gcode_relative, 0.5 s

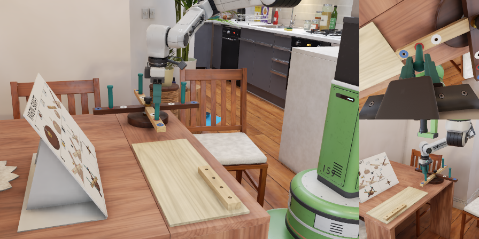R 666 -211 141, 0 -8 -100, -32 -95 7, 22. Base. Camera 1037 975 485, -34 -88 -32, -93 36 2

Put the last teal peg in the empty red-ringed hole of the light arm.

G91 G1 X-0.7 Y-6.1 Z11.7 A3.8 B-0.3 C0.0 S42.4
